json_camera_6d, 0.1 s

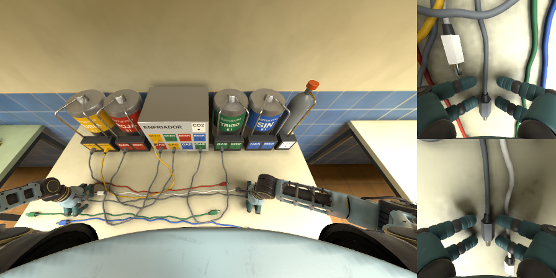R 205 290 676, 0 55 83, 16 -82 55, 27, tips 19 -22 109, 19 21 109, -19 21 109, -19 -21 109. L -583 299 671, 0 56 83, -8 83 -56, 26, tips 19 21 109, 19 -21 109, -19 -21 109, -19 21 109. Base. Head 0 56. Camera 716, 0 -56 -83
{"right": {"position": [0.205, 0.290, 0.676], "rotation": [-0.987, -0.135, 0.091, 0.163, -0.821, 0.547], "gripper": 0.027, "thumb": [0.019, -0.022, 0.109], "index": [0.019, 0.021, 0.109], "middle": [-0.019, 0.021, 0.109], "ring": [-0.019, -0.021, 0.109]}, "left": {"position": [-0.583, 0.299, 0.671], "rotation": [0.996, 0.069, -0.049, -0.085, 0.826, -0.558], "gripper": 0.026, "thumb": [0.019, 0.021, 0.109], "index": [0.019, -0.021, 0.109], "middle": [-0.019, -0.021, 0.109], "ring": [-0.019, 0.021, 0.109]}, "base": [0.000, 0.000, 0.000], "head": [0.000, 0.977]}

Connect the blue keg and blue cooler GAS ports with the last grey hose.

{"right": {"position": [0.183, 0.286, 0.678], "rotation": [-0.987, -0.135, 0.091, 0.163, -0.821, 0.547], "gripper": 0.027, "thumb": [0.019, -0.022, 0.109], "index": [0.019, 0.021, 0.109], "middle": [-0.019, 0.021, 0.109], "ring": [-0.019, -0.022, 0.109]}, "left": {"position": [-0.583, 0.301, 0.673], "rotation": [0.996, 0.068, -0.052, -0.085, 0.825, -0.558], "gripper": 0.026, "thumb": [0.019, 0.022, 0.109], "index": [0.019, -0.020, 0.110], "middle": [-0.019, -0.021, 0.109], "ring": [-0.019, 0.021, 0.109]}, "base": [0.000, 0.000, 0.000], "head": [0.000, 0.977]}
